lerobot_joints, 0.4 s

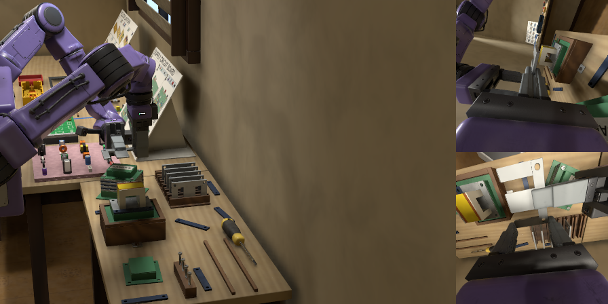R joints 121 -13 66 72 -24 -87 99, 432 150 938, 0 0 -100, 1 100 0, 63. L joints 137 47 -3 117 70 -87 -39, 383 173 928, -1 -100 0, 0 0 -100, 5. Torso joints 677. Base. Camera 120 -1618 1591, 28 90 -35, 96 -29 2
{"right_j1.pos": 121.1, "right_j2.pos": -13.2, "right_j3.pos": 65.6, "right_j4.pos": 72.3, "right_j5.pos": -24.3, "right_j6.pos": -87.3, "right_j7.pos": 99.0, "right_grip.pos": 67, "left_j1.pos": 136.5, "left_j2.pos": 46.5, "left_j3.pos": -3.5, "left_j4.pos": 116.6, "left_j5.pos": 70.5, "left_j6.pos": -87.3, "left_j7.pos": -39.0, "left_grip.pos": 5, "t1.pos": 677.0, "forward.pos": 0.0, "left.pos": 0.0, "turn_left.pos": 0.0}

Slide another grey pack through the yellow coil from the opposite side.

{"right_j1.pos": 121.1, "right_j2.pos": -13.1, "right_j3.pos": 65.5, "right_j4.pos": 72.5, "right_j5.pos": -24.4, "right_j6.pos": -87.0, "right_j7.pos": 98.8, "right_grip.pos": 57, "left_j1.pos": 136.3, "left_j2.pos": 46.8, "left_j3.pos": -3.3, "left_j4.pos": 116.4, "left_j5.pos": 70.5, "left_j6.pos": -87.7, "left_j7.pos": -38.7, "left_grip.pos": 25, "t1.pos": 677.1, "forward.pos": 0.0, "left.pos": 0.0, "turn_left.pos": 0.0}
